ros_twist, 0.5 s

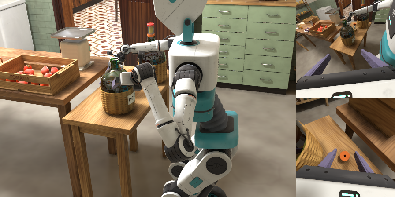R 626 -337 793, 50 36 -79, 59 -81 0, 74. L 297 215 1060, 43 -71 -55, -88 -45 -11, 128. Base. Camera -104 1563 1693, 21 -87 -45, -98 -21 -5

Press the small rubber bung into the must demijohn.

right_twist: {linear: {x: 0.002, y: 0.000, z: -0.038}, angular: {x: 0.00, y: 0.00, z: -0.02}}
right_gripper: {position: 0.074}
left_twist: {linear: {x: 0.000, y: 0.000, z: 0.000}, angular: {x: 0.00, y: 0.00, z: 0.00}}
left_gripper: {position: 0.128}
cmd_vel: {linear: {x: 0.000, y: 0.000}, angular: {z: 0.000}}
